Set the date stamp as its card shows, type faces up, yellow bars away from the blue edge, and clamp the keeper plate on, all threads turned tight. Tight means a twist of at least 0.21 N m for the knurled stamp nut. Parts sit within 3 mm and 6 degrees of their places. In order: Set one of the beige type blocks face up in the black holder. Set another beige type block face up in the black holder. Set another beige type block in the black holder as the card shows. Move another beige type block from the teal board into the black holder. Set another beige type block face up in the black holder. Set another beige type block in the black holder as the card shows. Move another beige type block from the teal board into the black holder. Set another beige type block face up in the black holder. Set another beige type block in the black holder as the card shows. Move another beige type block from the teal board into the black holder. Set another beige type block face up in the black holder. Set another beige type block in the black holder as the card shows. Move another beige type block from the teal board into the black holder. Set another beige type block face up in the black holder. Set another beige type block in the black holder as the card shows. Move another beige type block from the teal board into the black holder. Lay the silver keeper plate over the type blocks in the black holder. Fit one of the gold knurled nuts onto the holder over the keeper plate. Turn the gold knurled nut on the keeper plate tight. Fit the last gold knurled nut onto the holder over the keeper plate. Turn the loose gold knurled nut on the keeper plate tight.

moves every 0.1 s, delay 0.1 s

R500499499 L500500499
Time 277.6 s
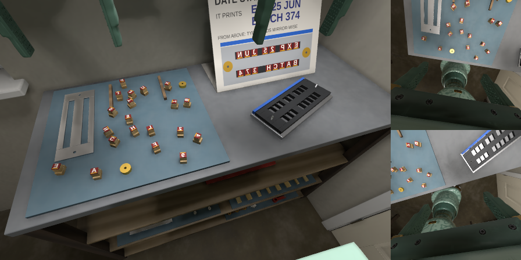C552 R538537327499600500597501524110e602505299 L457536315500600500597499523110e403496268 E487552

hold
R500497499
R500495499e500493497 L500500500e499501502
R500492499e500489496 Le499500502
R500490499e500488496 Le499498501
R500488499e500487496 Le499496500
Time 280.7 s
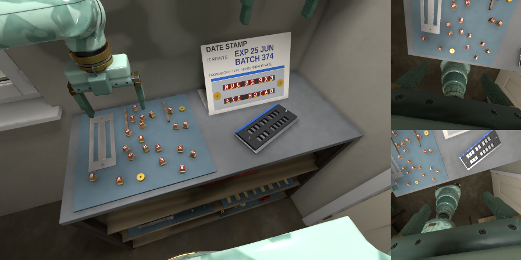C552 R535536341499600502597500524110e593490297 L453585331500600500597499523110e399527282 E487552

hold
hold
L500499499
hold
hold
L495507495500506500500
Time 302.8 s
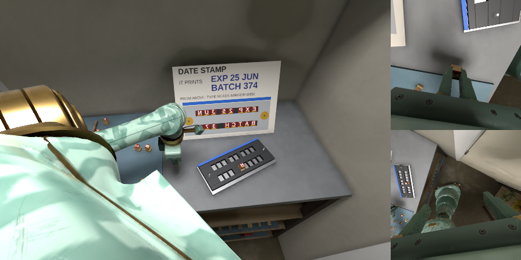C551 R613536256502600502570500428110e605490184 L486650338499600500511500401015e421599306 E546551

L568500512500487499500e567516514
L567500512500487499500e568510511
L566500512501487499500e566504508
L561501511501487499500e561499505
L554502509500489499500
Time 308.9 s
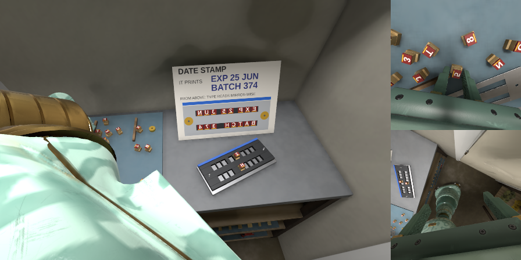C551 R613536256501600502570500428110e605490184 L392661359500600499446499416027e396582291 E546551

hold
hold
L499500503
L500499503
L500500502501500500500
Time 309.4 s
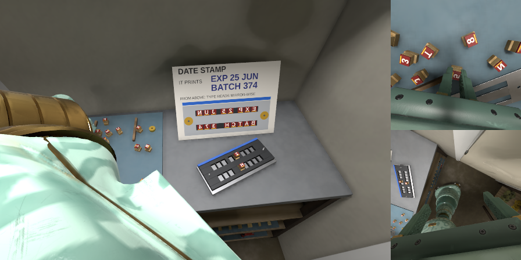C551 R613536256501600502570501428110e605490184 L392661360500600500446500416015e396583292 E546551

L500499499501500500510
L500499499
L500496500500500500490
L500485500500500500475
L503474500500501500500
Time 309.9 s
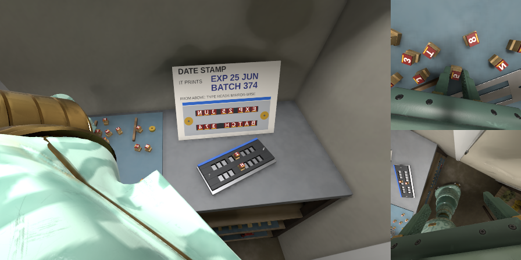C551 R613536256501600502570500428110e605490184 L392661360500600501446501416015e396583291 E546551

L504481499500502500500
L502493500
hold
L500500500
L507494498500503500500
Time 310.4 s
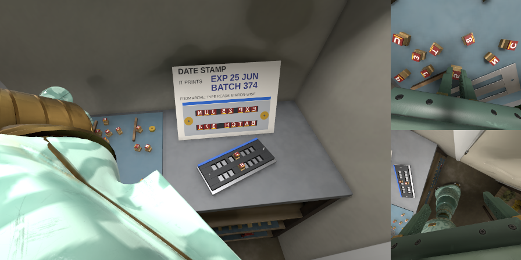C551 R613536256501600502570500428110e605490184 L393654360500600501444501417015e394579290 E546551

L516486497500507500500
L533486496500514500500
L550491495500521500500
L561496494499525500500
L564498494499527500500
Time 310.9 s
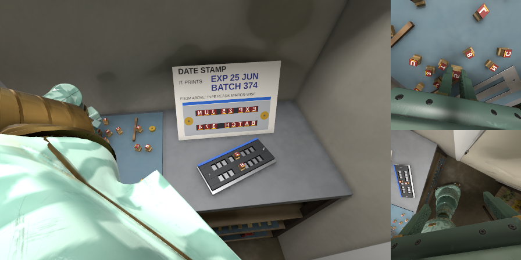C551 R613536256501600502570500428110e605490184 L407649359499600501429500429015e392577289 E546551

L565500493499528499500e508505518
L565500493499528499500e510505522
L565500493499527499500e513505527
L566500494500527499500e516505531
L566499494500527499500e521507533
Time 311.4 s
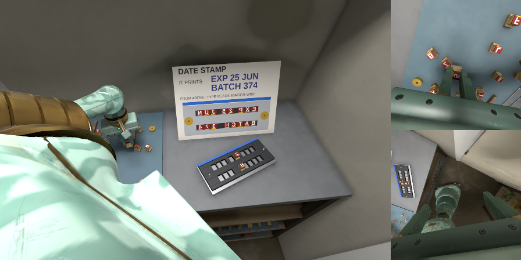C551 R613536256502600502570500428110e605490184 L440649355499600500404499471015e397579299 E546551

L565499493499528499500e527510533
L565499493499528499500e533515531
L565500494500527499500e539520526
L565500494500527499500e545525521
L566499494500528499500e550526517
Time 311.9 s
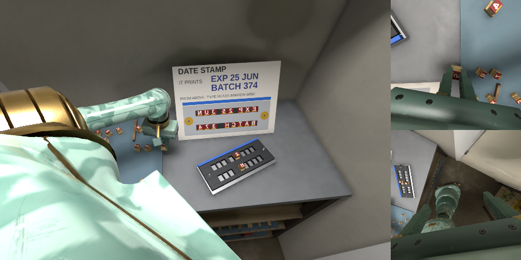C551 R613536256502600502570500428110e605490184 L471649352499600500401499516015e412585315 E546551

L566499493499527499500e554524514
L566499493500527499500e557521511
L565499493500527499500e558517507
L564500493500527499500e559513504
L559500494500525499500e556508502
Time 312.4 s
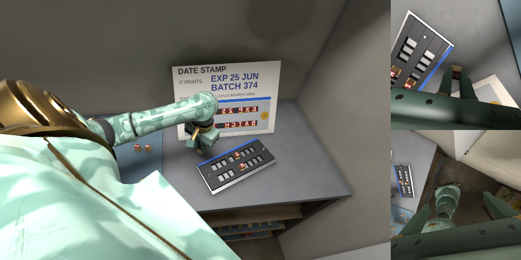C551 R613536256501600502570500428110e605490184 L508649348500600500424500565015e441597322 E546551

L552502494500522500500
L540503495500517499500
L528505497500512499500
L514504498500506499500
L504502499
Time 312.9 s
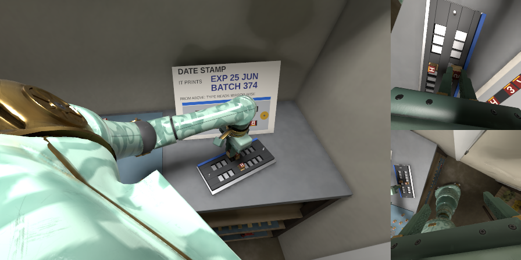C551 R613536256501600502570500428110e605490184 L532650346500600500451500587015e464599323 E546551

hold
hold
hold
hold
L500507500
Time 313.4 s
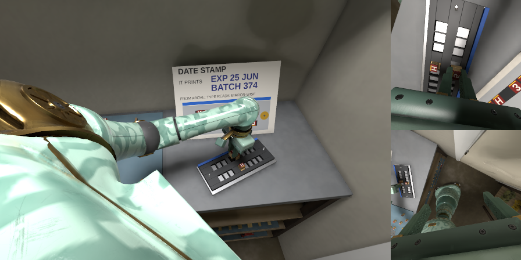C551 R613536256501600502570500428110e605490184 L534651345500600500454500589015e465599323 E546551

L501513499
L501514499
L500511499
L500510499
L500509500
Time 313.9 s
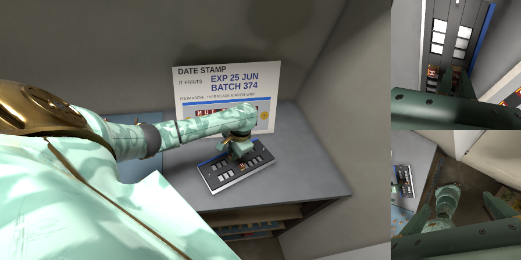C551 R613536256501600502570500428110e605490184 L535657345500600500454500589015e466600321 E546551

hold
L500502500
hold
hold
L500499500500500500512
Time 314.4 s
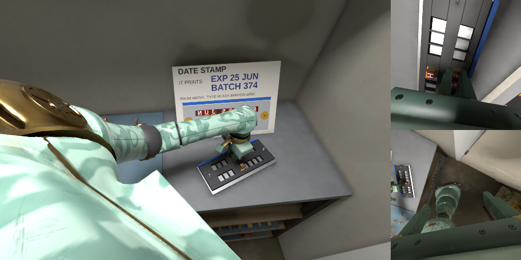C551 R613536256501600502570500428110e605490184 L535659345500600500454500589015e467601321 E546551

hold
hold
hold
L499498499
L497487499500498500500
L493478499500493500500
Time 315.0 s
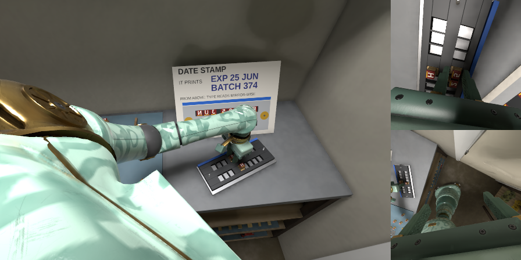C551 R613536256501600502570500428110e605490184 L535658345500600499453500588027e466601321 E546551

L481480498500479500500e481502500
L468489496500465500500e470505495
L460496496500457500500e463505493
L458498496500455501500e462503492
L459499495500455501500e463501491
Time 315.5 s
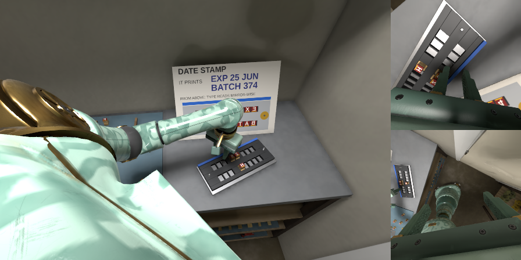C551 R613536256501600502570500428110e605490184 L523651344501600500420501560027e454601320 E546551

L459500495500455501500e463499490
L459500495500455501500e462497489
L459500495500455500500e463496488
L459500496500455500500e464494486
L459500496500455501500e465493485
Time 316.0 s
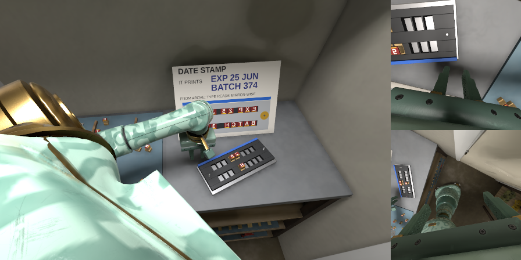C551 R613536256501600502570500428110e605490184 L499651341501600500404501474027e434601314 E546551

L460500496500456501500e467492483
L459501495499456501500e468492480
L459500495500456500500e469491478
L459500495500455501500e471492475
L459500495500455501500e475492473
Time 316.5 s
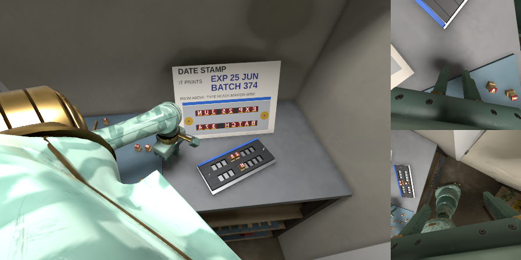C551 R613536256501600502570500428110e605490184 L478651339501600500453501412027e416596304 E546551

L460500495500455501500e478493470
L459500495500455500500e481494468
L460500495500456500500e484496467
L459500495500456501500e488496467
L460500496500456501500e491496467
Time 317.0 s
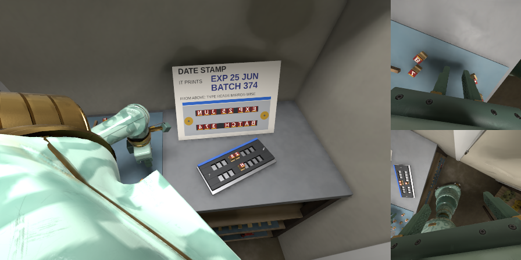C551 R613536256501600502570500428110e605490184 L456651336501600500533500405027e404593288 E546551

L459500495500455501500e494497468
L459500495500455501500e496498469
L460500495500456501500e498498472
L460500496500456501500e500498475
L460500495500456501500e501498477
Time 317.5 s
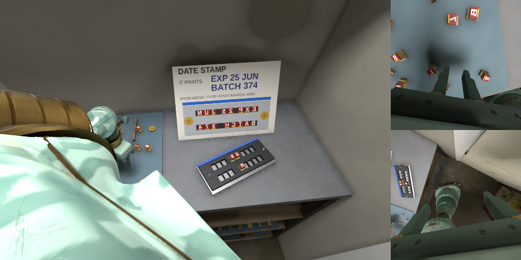C551 R613536256501600502570500428110e605490184 L435651334500600500592500460027e401591271 E546551

L460500495500456500500e501498479
L460500495500456501500e502499482
L460500496500456501500
L460501496500456501500
L460501496501456501500
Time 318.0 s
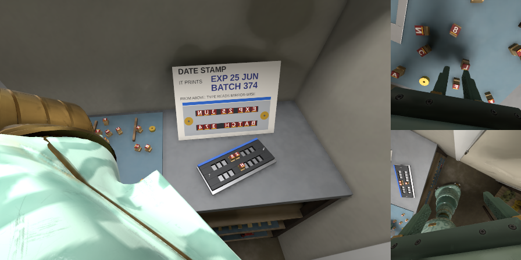C551 R613536256501600502570500428110e605490184 L414651332500600500592500539027e402591261 E546551

L463501496501459501500e503502492
L467502496500464500500e504503495
L476504497500473500500
L483504498500481501500
L491503499500490501500
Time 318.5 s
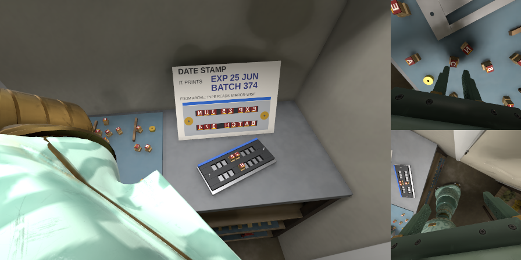C551 R613536256501600502570500428110e605490184 L397653330501600500550500586027e403591258 E546551

hold
hold
hold
L500508499
L500516499500501500500
L500519499
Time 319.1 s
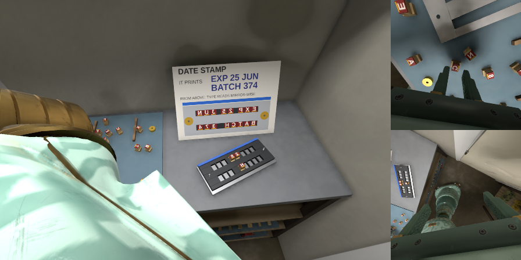C551 R613536256501600502570500428110e605490184 L395654330500600500545500589027e404591258 E546551

L500516499
L500511499
L500505500500500500473
hold
L500500500
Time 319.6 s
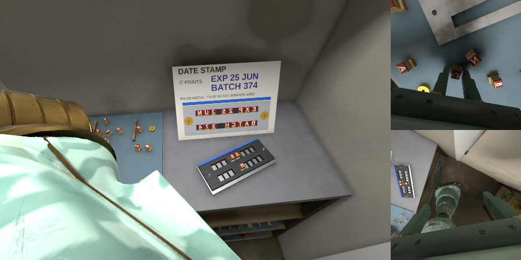C551 R613536256501600502570500428110e605490184 L395661329500600500546500589015e406594259 E546551

hold
L500498500
L500486500
L503474500500501500500
L522472501500509500500e494493496
L543477502500518500500
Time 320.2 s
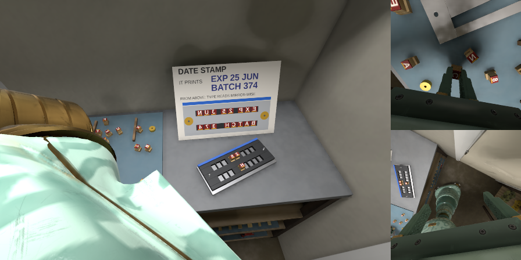C551 R613536256501600502570500428110e605490184 L396656329500600500546500589015e404592258 E546551

L558486503500524500500
L564494504499526499500
L567499505499527499500e505510518
L568500504500528499500e508513522
L568500504500528499500e509513527
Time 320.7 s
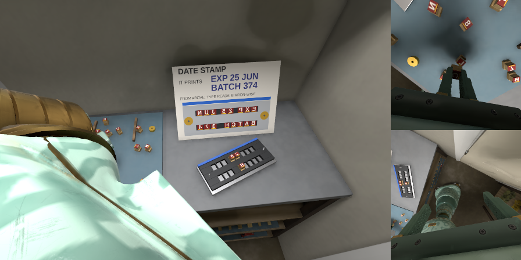C551 R613536256501600502570500428110e605490184 L421649331499600500574501567015e404593261 E546551

L567500503499528499500e511513533
L567500504499528499500e515515538
L567500504500527499500e520516540
L567500504500527499500e526516542
L567499504500527499500e533515541
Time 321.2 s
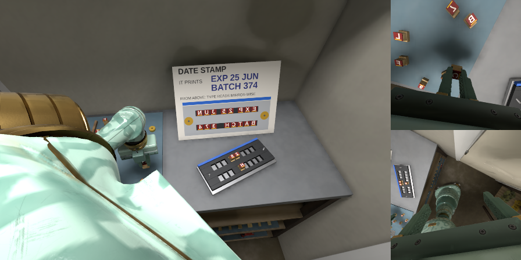C551 R613536256501600502570500428110e605490184 L460649333500600500598500518015e412600279 E546551

L567500504500527499500e540515539
L567500504500528499500e546514536
L567499504500528500500e551512532
L567499504500527500500e555509527
L567499504500527499500e557506523
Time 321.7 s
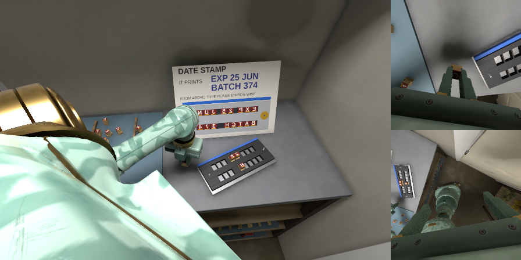C551 R613536256502600502570500428110e605490184 L491649335500600500596501473015e433608299 E546551

L567499504500528499500e558502519
L567499503500528499500e559498517
L566500503500527499500e558493515
L561501503500525499500
L553502503500522499500
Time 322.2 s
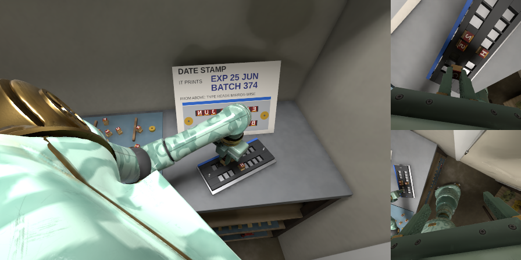C551 R613536256502600502570500428110e605490184 L529649337499600500568501427015e464608309 E546551

L540504502500517499500
L528505501500511499500
L514503501500506499500
hold
hold
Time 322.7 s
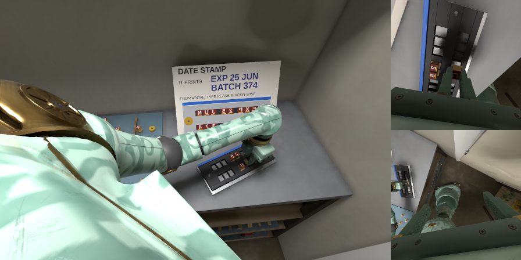C551 R613536256501600502570500428110e605490184 L548651338500600500546500411015e480603313 E546551

hold
L499507499
L498514499
L498515500
L498512501
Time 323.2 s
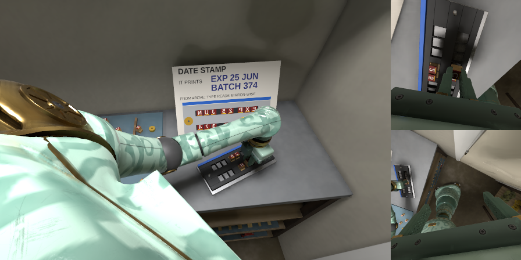C551 R613536256501600502570500428110e605490184 L548654338500600500546500411015e480603312 E546551

L499510500
L500509500
L500505500
hold
hold
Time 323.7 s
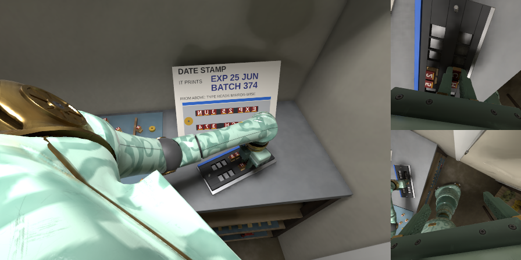C551 R613536256501600502570500428110e605490184 L547659339500600500546500411015e480603312 E546551

L500501500500500500512
hold
hold
hold
L498492499
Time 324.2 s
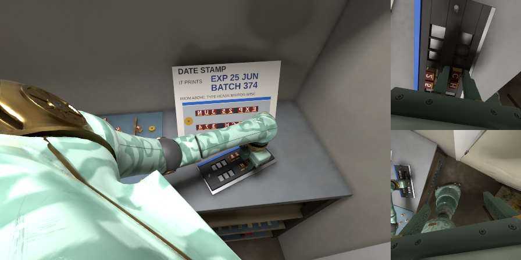C551 R613536256501600502570500428110e605490184 L547660339500600500546500411027e480603312 E546551

L497480500
L483476505500501500500
L460483511500503500500
L442492515500504501500
L435497517500505501500
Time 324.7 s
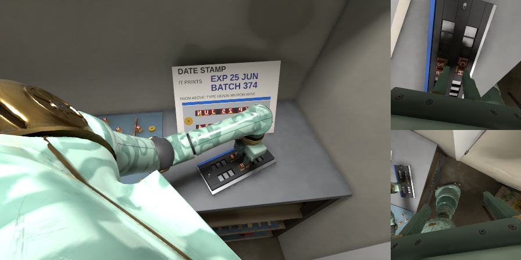C551 R613536256501600502570501428110e604490184 L539652341500600501544500410027e472605314 E546551

L434499517499505500500
L434500517499505500500
L434500517500505501500e444490500
L435500517500505501500e447487497
L435500517499504501500e448483496
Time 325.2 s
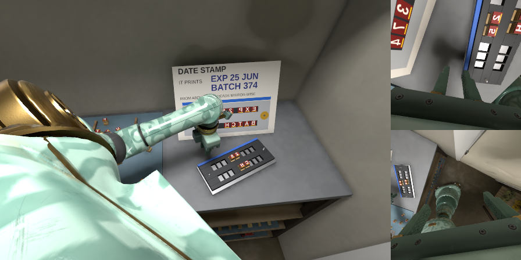C551 R613536256501600502570501428110e605490184 L506651349500600501536501407027e441602316 E546551

L435500517500504501500e450480494
L435500517500505500500e454479491
L435500517500505500500e459478489
L436500516500505501500e464480488
L436500516500505501500e470482487
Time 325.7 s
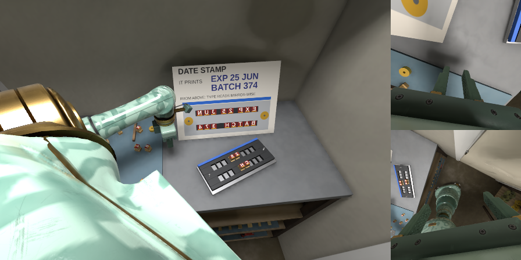C551 R613536256501600502570501428110e605490184 L475651357501600500529500404027e416592311 E546551

L436500517500504500500e475485486
L435499517500504500500e480487486
L435500516500505501500e484490488
L436500516500505501500e489492492
L437500516500505501500e492494495
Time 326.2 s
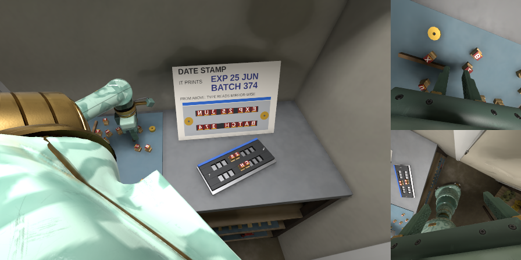C551 R613536256501600502570500428110e605490184 L441651366501600500521500402027e403584304 E546551

L436501516500505501500
L438501516500504501500
L445502514500504501500
L455503511500503501500
L468505508500502501500
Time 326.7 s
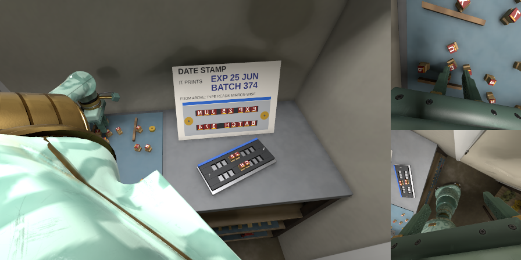C551 R613536256501600502570500428110e605490184 L406651376501600500511500401027e401581305 E546551

L481505504
L492503501500501501500
hold
hold
L501508500500500500500
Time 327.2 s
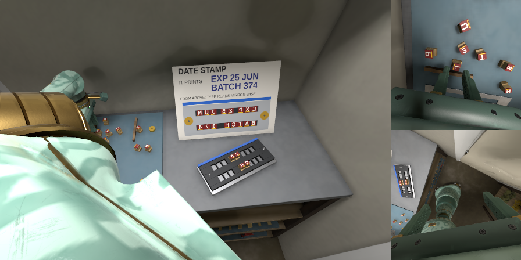C551 R613536256501600502570500428110e605490184 L396653378500600500509500400027e402580308 E546551

L501517500500501500500
L501519500
L501516500
L501511500
L500506499500500500473
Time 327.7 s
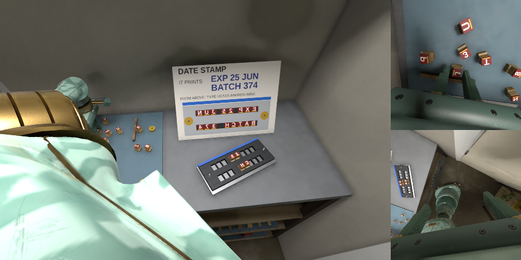C551 R613536256501600502570500428110e605490184 L396659378500600500508500400027e405582309 E546551

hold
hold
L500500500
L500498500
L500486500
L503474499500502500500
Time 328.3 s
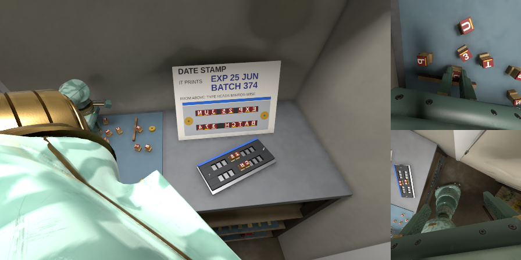C551 R613536256501600502570500428110e605490184 L396661378500600500508500400015e405583310 E546551

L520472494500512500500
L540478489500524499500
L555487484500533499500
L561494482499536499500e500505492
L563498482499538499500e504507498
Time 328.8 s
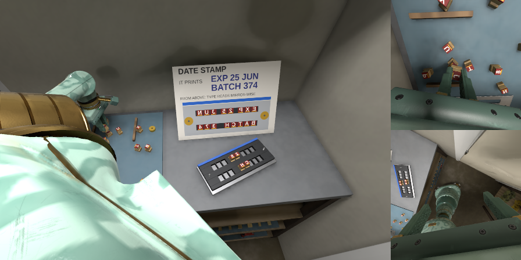C551 R613536256501600502570500428110e605490184 L411650374500600501478501402016e399580304 E546551

L564500483499539499500
L564501482499539499500
L565500482499538499500
L564500482500538499500e515507516
L564500482500538499500e520510517
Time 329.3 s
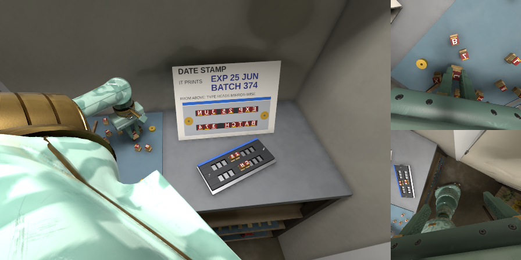C551 R613536256501600502570500428110e605490184 L444650365499600500421499439015e402582306 E546551

L564499482499538499500e525512519
L564499483499539499500e530514520
L564500483500539499500e535518518
L564500483500538499500e539520515
L564499482500538499500e544520513
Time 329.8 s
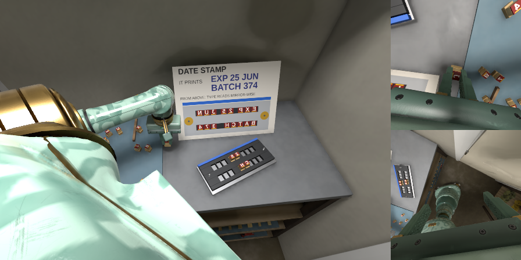C551 R613536256501600502570500428110e605490184 L477650356499600500400499503015e416589316 E546551

L564499482500538499500e548519510
L563499482500538499500e551518507
L562500483500537499500e553515505
L557501484500533499500e550511502
L549502486500529500500e544508500
